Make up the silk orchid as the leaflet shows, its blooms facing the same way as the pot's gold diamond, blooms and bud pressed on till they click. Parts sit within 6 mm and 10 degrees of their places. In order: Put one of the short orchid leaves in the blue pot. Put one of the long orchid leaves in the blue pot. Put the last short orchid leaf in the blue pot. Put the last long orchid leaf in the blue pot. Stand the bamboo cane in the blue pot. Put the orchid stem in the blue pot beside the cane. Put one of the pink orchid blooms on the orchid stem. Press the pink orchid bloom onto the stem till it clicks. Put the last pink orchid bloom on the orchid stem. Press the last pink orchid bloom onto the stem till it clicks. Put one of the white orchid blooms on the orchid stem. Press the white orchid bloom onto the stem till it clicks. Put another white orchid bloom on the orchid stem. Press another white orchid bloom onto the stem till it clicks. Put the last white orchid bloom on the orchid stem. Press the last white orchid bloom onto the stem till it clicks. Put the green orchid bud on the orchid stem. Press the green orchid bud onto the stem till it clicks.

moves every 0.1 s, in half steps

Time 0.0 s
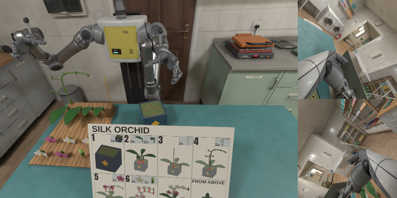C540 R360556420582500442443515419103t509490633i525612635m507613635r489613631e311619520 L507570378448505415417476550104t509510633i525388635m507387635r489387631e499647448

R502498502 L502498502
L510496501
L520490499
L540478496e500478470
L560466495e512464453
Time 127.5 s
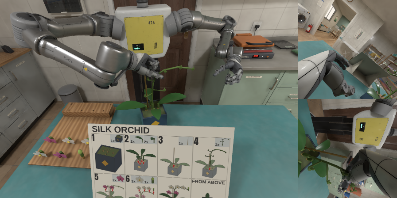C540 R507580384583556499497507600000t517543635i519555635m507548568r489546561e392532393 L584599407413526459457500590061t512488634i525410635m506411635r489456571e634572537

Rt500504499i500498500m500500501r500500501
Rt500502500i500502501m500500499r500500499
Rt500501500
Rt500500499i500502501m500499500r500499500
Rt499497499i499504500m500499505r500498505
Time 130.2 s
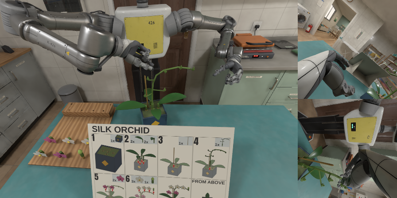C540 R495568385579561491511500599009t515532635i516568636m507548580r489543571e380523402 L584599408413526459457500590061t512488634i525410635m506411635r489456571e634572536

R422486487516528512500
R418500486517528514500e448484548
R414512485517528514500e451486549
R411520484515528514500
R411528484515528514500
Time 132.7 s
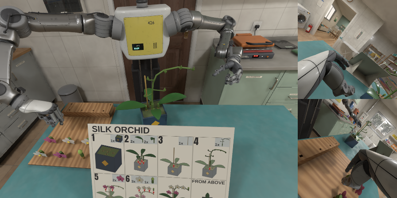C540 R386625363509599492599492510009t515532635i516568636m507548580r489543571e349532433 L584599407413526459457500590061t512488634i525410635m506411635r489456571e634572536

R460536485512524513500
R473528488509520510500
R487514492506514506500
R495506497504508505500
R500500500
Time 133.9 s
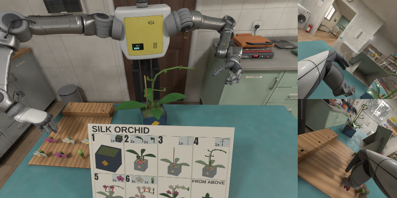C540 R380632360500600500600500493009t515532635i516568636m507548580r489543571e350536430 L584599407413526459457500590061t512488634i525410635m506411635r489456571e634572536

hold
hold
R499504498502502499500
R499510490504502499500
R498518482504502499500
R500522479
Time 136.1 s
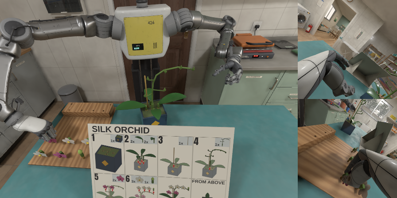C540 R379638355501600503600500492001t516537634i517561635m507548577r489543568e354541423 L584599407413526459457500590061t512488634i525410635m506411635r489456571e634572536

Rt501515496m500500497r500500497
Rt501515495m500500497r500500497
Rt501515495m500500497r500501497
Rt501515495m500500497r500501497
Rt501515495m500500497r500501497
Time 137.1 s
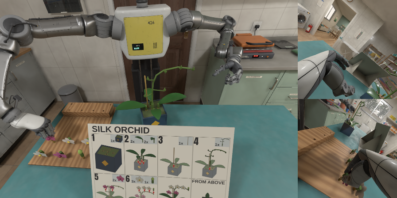C540 R380632355500600503600500492001t516537634i517561636m507549568r489546560e353539424 L584599407413526459457500590061t512488634i525410635m506411635r489456571e634572536

R521460506t501515495
R540460508t501515495
R564454509t501515495
R581444510t501515495
R594440512t501515495e512456498
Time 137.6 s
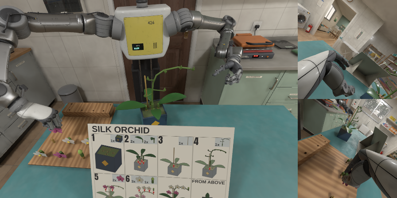C540 R394620356500600503600500492001t516537634i517561636m507549567r489547560e353531427 L584599407413526459457500590061t512488634i525410635m506411635r489456571e634572536

R600442510t501515495
R604444509499498498500t501515495
R604448509t501515495
R601450508497496499500t501515495
R603452507497496497500t501515495
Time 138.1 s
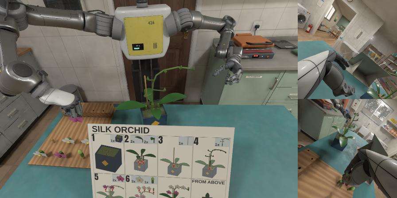C540 R419608358500600502600500493001t516537634i517561636m507549567r489547560e358522424 L584599407413526459457500590061t512488634i525410635m506411635r489456571e634572536

R605454507497496497500t501515495
R605456507497496499500t501515495
R607458506497496499500t501515495e547468462
R607462508497494499500t501515495
R607462508497494497500t501515495
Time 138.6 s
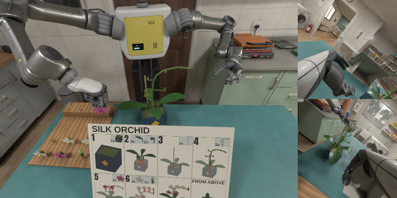C540 R450597359501600500600499498001t516537634i517561636m507549567r489547560e368514415 L584599407413526459457500590061t512488634i525410635m506411635r489456571e634572536

R606464511497494497500t501515495
R606466511497496497500t501515495
R607468512496496499500t501515495
R607468514496494499500t501515495
R609468518495492497500t501515495
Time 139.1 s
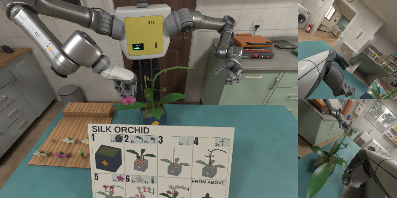C540 R478588362501600497600499503001t516537634i517561636m507549567r489547560e385507406 L584599407413526459457500590061t512488634i525410635m506411635r489456571e634572536

R608470523497494497500t501515495
R605472528495494497500t501515495
R601472535495492497500t501515495
R595474543495492497500t501515495
R578476547495492497500t501515495
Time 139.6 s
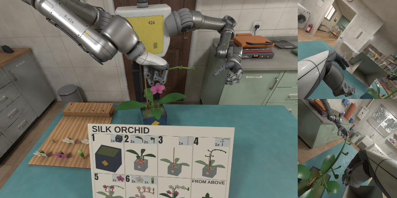C540 R503582369503600494600498509001t516537634i517561636m507549567r489547560e404500400 L584600407413526459457500590061t512488634i525410635m506411635r489456571e634572536

R557480549495494497500t501515495
R532488540t501515495
R513494529t501515495
R502498514t501515495
Rt501515495
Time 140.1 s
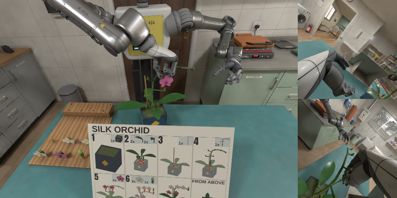C540 R512579377504600492599497512001t516537634i517561636m507549567r489547560e411496400 L584599407413526459457500590061t512488634i525410635m506411635r489456571e634573536

Rt501515495
Rt501515495
Rt501515495
Rt501515495
Rt501515495
R495498504t501515495
Rt501515495
Rt501515495
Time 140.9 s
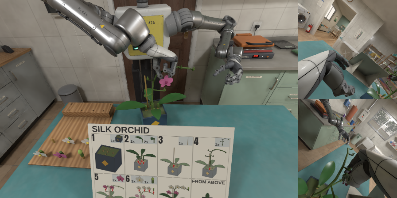C540 R512579377504600492599497512001t516537634i517561636m507549567r489547560e410496400 L584599407413526459457500590061t512488634i525410635m506411635r489456571e634572536

Rt501515495
Rt501515495
R496500499t501515495
R494504495501498497500t501515495
R493510492503496497500t501515495
R493516492t501515495
R494516495502498499500t501515495
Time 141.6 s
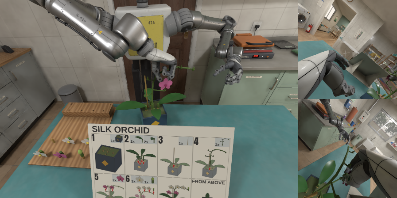C540 R511582375505600494599496514001t516537634i517561636m507549567r489547560e409500399 L584599407413526459457500590061t512488634i525410635m506411635r489456571e634573536

R497514499t501515495
R498508501t501515495
Rt501515495
R497500503t501515495
Rt501515495
Rt501515495
R499500503t501515495
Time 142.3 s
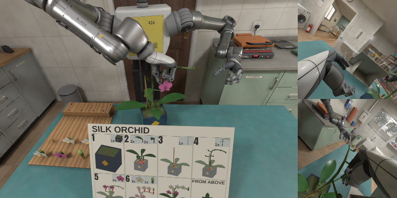C540 R511584375505600494599496514001t516537634i517561636m507549567r489547560e409501398 L584599407413526459457500590061t512488634i525410635m506411635r489456571e634572536

R499502504t501515495
R497504505t500515495
R497504503t500515495
R496504501t500515495
R499506503t500515495i503485494
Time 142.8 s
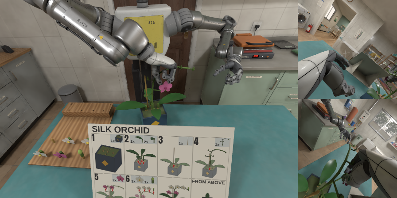C540 R511585375505600494599496514001t516537634i517561636m507549567r489547560e409502397 L584599407413526459457500590061t512488634i525410635m506411635r489456571e634572536

R499506503t500515495
R497506503t500515495
Rt500515495
Rt500515495
Rt500515495
R498500501t501515495
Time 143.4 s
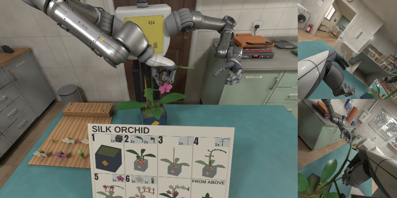C540 R511587375505600494599496514001t516537634i518560635m507549567r489547560e409503397 L584599407413526459457500590061t512488634i525410635m506411635r489456571e634572537

Rt501515495
Rt500507498i500493498
Rt500499500i500499500
Ri500501500
Rt500499500
Ri500501500
Rt500499500
Rt499496500i500505500m500500501
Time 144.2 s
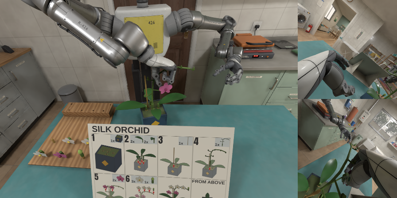C540 R511587375505600494599496514004t516535634i518563636m507549567r489547560e409503397 L584599407413526459457500590061t512488634i525410635m506411635r489456571e634572536

Rt499495500i499506499m500500502r500498505
Rt500498500m500498508r500497507
Ri499502500m500497507r500497507
Rt500502500m499499507r500499506
Rm499501504
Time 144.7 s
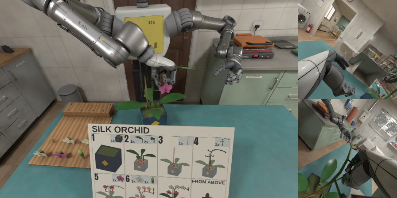C540 R511587375505600494599496514009t516532634i517569636m507546575r489543568e409503397 L584599407413526459457500590061t512488634i525410635m506411635r489456571e634572537

R497492503m500501504
R497482503r500500501
R497476503m500500502r500500501
R499474503
R499480503
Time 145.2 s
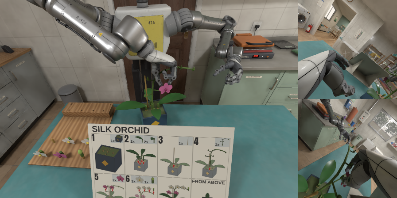C540 R511582375505600494599496514008t516533634i517568636m507547580r489544571e409501398 L584599407413526459457500590061t512488634i525410635m506411635r489456571e634572537

Rm500500501
R497496503
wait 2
Rt501504500i500496500
Rt501505500i500495500
Rt501505500i500494500
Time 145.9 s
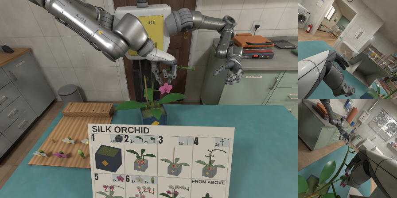C540 R511582376505600494599496514004t516536634i517565636m507547580r489544571e409500398 L584599407413526459457500590061t512488634i525410635m506411635r489456571e634572536

Rt501505500i501494500
Rt501504500i501494500
Rt501504500i501494500
Rt501504500i501495500
Rt501504500i500496499
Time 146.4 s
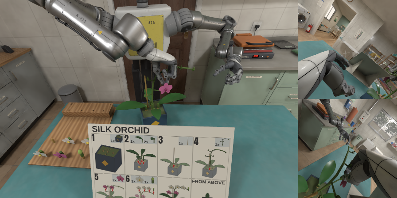C540 R511582376505600494599496514000t517542634i518558636m507547580r489544571e409500398 L584599407413526459457500590061t512488634i525410635m506411635r489456571e634572536

Rt500502499i500495498
Rt501505498i501494498m500500498r500500498
R498500501t501504499i500499500
Rt501506499i500499500
R498502501
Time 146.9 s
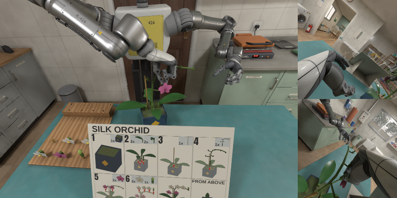C540 R512582375505600494599496514000t517542635i518555635m507547579r489544569e409500398 L584599407413526459457500590061t512488634i525410635m506411635r489456571e634572536

R498504501t501508498i501495498m500500499r500500499
R498506501t501506498i501495498m500500497r500501498
R497506503m500500497r500501497
R497508503t501507498i501493498m500500497
R497510503t501513496i502486495m500500497r500500498
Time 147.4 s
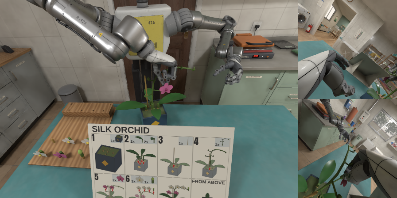C540 R512583375505600494599495514000t518545634i518557636m507547575r489545567e409501398 L584599407413526459457500590061t512488634i525410635m506411635r489456571e634572536

R497512503t502515495i503483494m500500497r500500497
R497516503t501515495i503482493m500500497
R498498501t501515495m500500497r500501497
R497498503t502515495m500500497r500501497
Rt502515494m500500497
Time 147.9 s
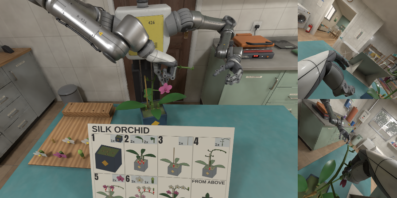C540 R512583375505600494599496514000t517544635i524553635m507547570r489545562e410500398 L584600407413526459457500590061t512488634i525410635m506411635r489456571e634573536

R497500503t502516494m500501498r500501498
Rt502516494m500501498
Rt502516494
R497498503t502516494
R497492503t502516494
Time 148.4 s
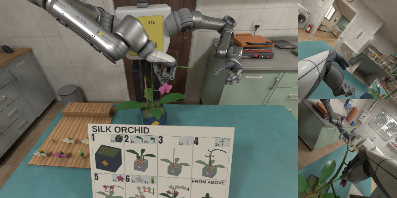C540 R512583375505600494599496514000t517544635i525553635m507548568r489546560e409500398 L584599407413526459457500590061t512488634i525410635m506411635r489456571e634572536

R494482502t502516494
R482474495500500500500t502516494
R464472486500502500500t500501500i493502500m500499505r500499504
R439480473501504502500m500499508r500498506
R417490463501506502500t501510497i496492497m500499505r500499504
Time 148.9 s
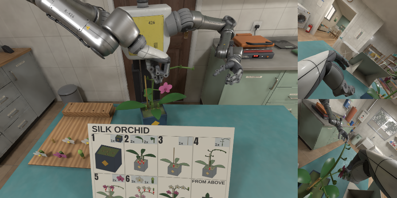C540 R503577371504600494599497512000t517543635i518557636m507547574r489545565e404499401 L584599408413526459457500590061t512488634i525410635m506411635r489456571e634572537

R401504460502506499500t502516494i502484494m500500499r500500499
R395516460502506499500t501512496i502488496
R395526460501506502500t501504499i500496499m500500497r500501497
R399532460501506502500t501503499m500500501r500500501
R401536464501504502500t501503499i500498499m500500503r500499503
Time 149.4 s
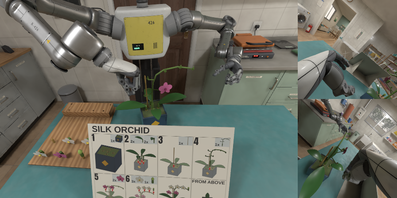C540 R476583360504600495600496507000t517543635i518556636m507547572r489545563e386506406 L584599407413526459457500590061t512488634i525410635m506411635r489456571e634572536

R401540466501504502500t501503498m500500504r500499504
R399544467501504502500i500499500m500500504r500499504
R400548469501504502500t500501499i499502500m500500504r500499504
R402550470501506502500t501504499i500501500m500500503
R403552472t501506498i501498499m500500501r500500501
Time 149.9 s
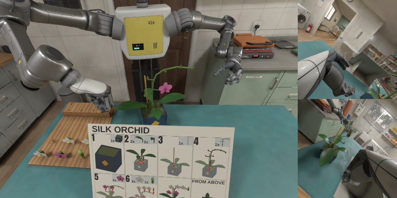C540 R453595352503600495600497503000t517541635i518554635m507547577r489544569e373516410 L584599407413526459457500590061t512488634i525410635m506411635r489456571e634572536

R404554474501504502500t501505499i501500500r500500499
R404556476501504502500t501504499i500501500r500500499
R407556477501504502500e479536507
R407558479501504502500r500500501e481536506
R408562481498506501500m500500501e481540506
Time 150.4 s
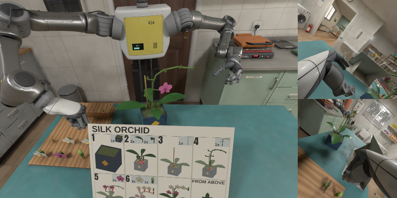C540 R428610345502600496600498499000t517542635i519554635m507547577r489544569e365527413 L584599407413526459457500590061t512488634i525410635m506411635r489456571e634572536

R407564485500506500500t501503499
R408566489501504502500i500502500
R413564492501504502500
R425560494499504503500i500501500
R441550498499504503500
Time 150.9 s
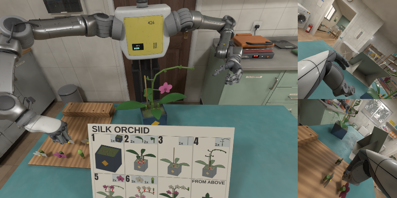C540 R406627342502600497600498495000t517541635i519554635m507547578r489544569e361538415 L584599407413526459457500590061t512488634i525410635m506411635r489456571e634572536

R460536500
R479522500
R492510501i500502500
Rm500500499
R501498502500502500500
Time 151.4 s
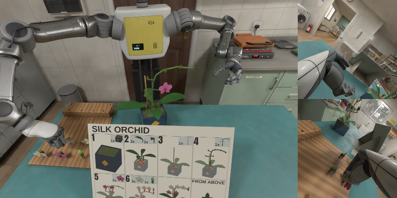C540 R400633341501600496600498494000t517541635i519554635m507547578r489544569e360542415 L584599407413526459457500590061t512488634i525410635m506411635r489456571e634572536

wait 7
Rt501503498i500502500
hold
Rt501504498r500500499
Rt501505499i500501500m500500499
Rt501502499i500504500m499500500
Rt499494500i499513502m500500502r500500501
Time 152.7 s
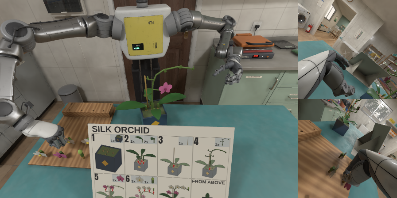C540 R400633341501600496600498494000t517541634i519554635m507547577r489544569e360542415 L584599407413526459457500590061t512488634i525410635m506411635r489456571e634572536

Rt498489500i498521503m500500503r500500503
Ri497517501
hold
Rt500499500i499502497
hold
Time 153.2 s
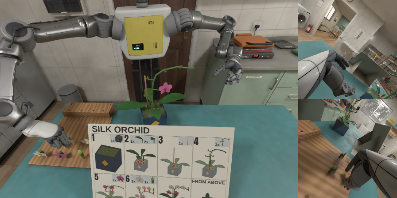C540 R400633341501600496600498494012t515530634i517571636m507547580r489544571e360542415 L584599407413526459457500590061t512488634i525410635m506411635r489456571e634572536

hold
Rt500501500
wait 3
R501502497
R503508491503500501500t500501500
R503514482
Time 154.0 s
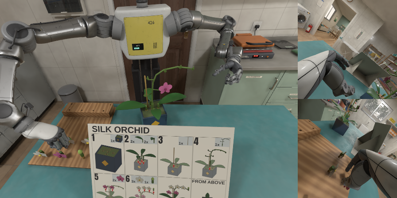C540 R400634340501600498600499494010t516532634i517570635m507547580r489544571e361543414 L584599407413526459457500590061t512488634i525410635m506411635r489456571e634572536

R502518479
R498518482
R498514488
hold
R500500500
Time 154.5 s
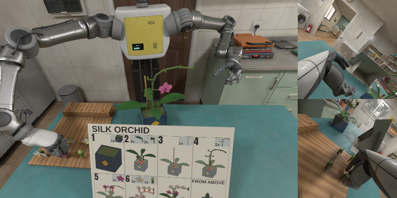C540 R400637336501600498600499493009t516532634i517570635m507547580r489544571e365548410 L584599407413526459457500590061t512488634i525410635m506411635r489456571e634572536

hold
hold
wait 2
R501498502
R503498501
hold
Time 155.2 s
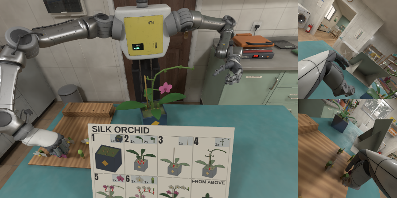C540 R400638336501600498600499494009t516532634i517570635m507547580r489544571e365548410 L584599407413526459457500590061t512488634i525410635m506411635r489456571e634572536

hold
hold
Rt500502500i499499500
Rt501503500i500497500
Rt500503500
Rt500503500i500497500
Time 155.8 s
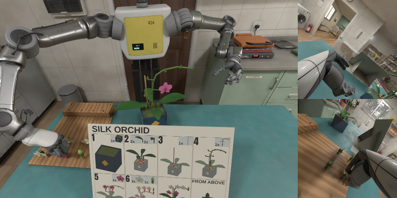C540 R400638336501600498600499493006t516535634i517567635m507547580r489544571e365548410 L584599407413526459457500590061t512488634i525410635m506411635r489456571e634572536

Rt500503500i500497500
Rt500499500i500497500
Ri501497500
Ri501497500
Ri500497500
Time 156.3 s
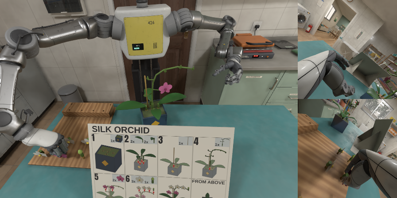C540 R400638336501600498600499493004t516534634i518563636m507547580r489544571e365548410 L584599407413526459457500590061t512488634i525410635m506411635r489456571e634572536

Ri500497500
Ri500496500
Ri501496500
Ri500497500
Rt501505499i501496498r500500499
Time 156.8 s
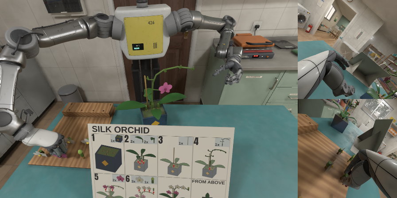C540 R400637336501600498600499494003t516534634i517560636m507547580r489544571e365548410 L584599407413526459457500590061t512488634i525410635m506411635r489456571e634572536

Rt502507498i501494497m500500497r500500497
hold
Rt501507498i501494498m500500496r500500497
Rt501507499i501493498m500500497r500500497
Rm500500497r500500497
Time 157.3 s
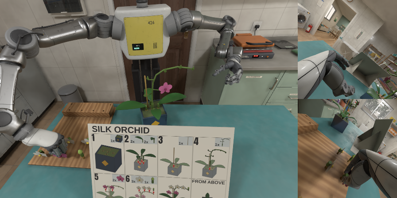C540 R400638336501600498600499493001t516535634i518559635m507547575r489544567e365548410 L584599407413526459457500590061t512488634i525410635m506411635r489456571e634572536

Ri501492498m500500497r500500497
Rt501508498m500500497r500501497
Rt501508498m500500497r500501497
Rt501508498i501492497m500500497
R499492503t501509498m500500497r500501498
